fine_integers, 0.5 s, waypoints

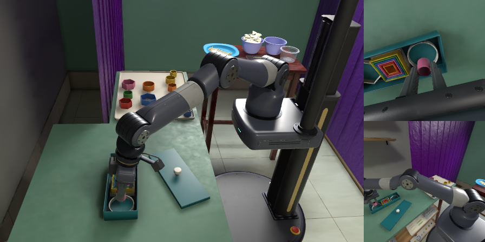R 632 423 69, 19 -1 -98, 2 100 -1, 25. Base. Camera 581 1075 754, -14 -82 -56, -99 13 6
63157,42322,6934,340,29536,-108,2512,0,0,0

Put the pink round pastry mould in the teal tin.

63170,42263,5728,343,29532,-103,1594,7,-19,0
